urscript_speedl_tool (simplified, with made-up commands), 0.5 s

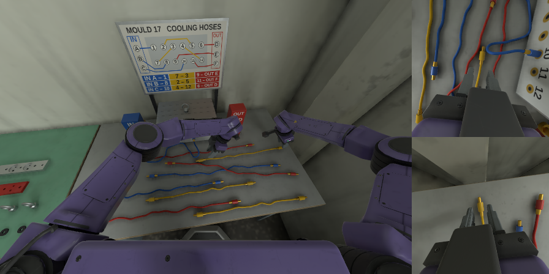R 430 626 447, 38 92 8, 19 0 -98, 31. L 23 609 373, -39 92 -6, -15 0 99, 31. Base. Head 0 52. Camera 1538, 0 79 62, 100 0 0

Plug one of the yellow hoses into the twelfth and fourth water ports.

right: speedl(in_tool([-0.013, -0.002, 0.034, -0.01, 0.00, 0.02]), a=5)
right: rq_move(162)
left: speedl(in_tool([0.000, 0.000, 0.000, 0.00, 0.00, 0.00]), a=5)
left: rq_move(170)
set_base([0.000, 0.000, 0.000])
set_head([0.00, 0.00])
